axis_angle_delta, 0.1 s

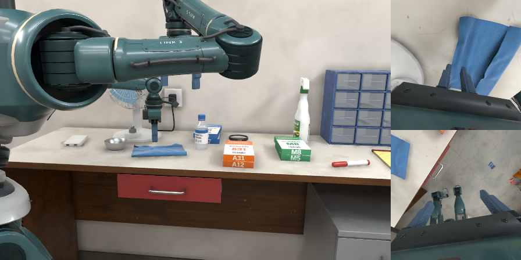R 380 -172 395, 0 0 -100, 0 -100 0, 110. L 585 184 146, 0 1 -100, -61 -79 -1, 22. Base. Camera -247 -827 469, 71 67 -22, 69 -72 1

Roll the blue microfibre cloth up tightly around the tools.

left position: 0.0 0.0 0.0; rotation: -0.42 -0.90 0.16 0.3
base: 0.0 0.0 0.0
